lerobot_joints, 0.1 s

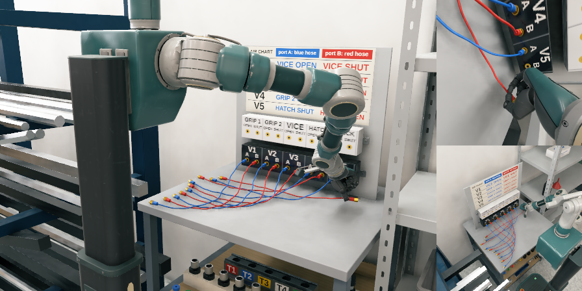R joints 76 45 -122 75 20 -34 61, 636 -331 34, 14 -46 -88, 95 31 -1, 0, tips 18 39 107, 20 52 108, 7 45 62, -10 42 56, -22 42 50. Torso joints 867. Base. Camera -651 -737 562, 78 57 -26, 59 -81 0
{"j1.pos": 75.6, "j2.pos": 44.9, "j3.pos": -121.7, "j4.pos": 74.7, "j5.pos": 19.9, "j6.pos": -33.7, "j7.pos": 61.1, "grip.pos": 0, "thumb_x.pos": 17.9, "thumb_y.pos": 39.3, "thumb_z.pos": 106.9, "index_x.pos": 19.6, "index_y.pos": 52.2, "index_z.pos": 108.1, "middle_x.pos": 6.5, "middle_y.pos": 44.7, "middle_z.pos": 62.3, "ring_x.pos": -10.2, "ring_y.pos": 41.7, "ring_z.pos": 55.8, "little_x.pos": -21.9, "little_y.pos": 41.9, "little_z.pos": 50.4, "t1.pos": 866.6, "forward.pos": 0.0, "left.pos": 0.0, "turn_left.pos": 0.0}

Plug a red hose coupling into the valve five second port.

{"j1.pos": 77.1, "j2.pos": 47.7, "j3.pos": -122.6, "j4.pos": 76.2, "j5.pos": 16.9, "j6.pos": -25.9, "j7.pos": 56.8, "grip.pos": 0, "thumb_x.pos": 18.7, "thumb_y.pos": 51.7, "thumb_z.pos": 99.5, "index_x.pos": 21.2, "index_y.pos": 41.0, "index_z.pos": 100.6, "middle_x.pos": 6.5, "middle_y.pos": 44.6, "middle_z.pos": 62.4, "ring_x.pos": -10.4, "ring_y.pos": 43.0, "ring_z.pos": 55.7, "little_x.pos": -21.4, "little_y.pos": 41.6, "little_z.pos": 50.3, "t1.pos": 866.7, "forward.pos": -0.1, "left.pos": 0.0, "turn_left.pos": 0.0}
